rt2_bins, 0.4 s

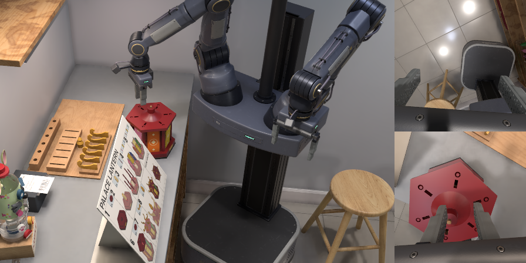R 335 -318 219, -1 0 -100, -45 -89 0, 36. L 344 285 310, 0 0 -100, 0 -100 0, 110. Base. Camera 1508 696 1292, -66 -43 -62, -58 82 5

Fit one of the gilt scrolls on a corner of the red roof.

0 155 78 107 128 126 73 204 128 128 128 128 128 128 0 128 128 128
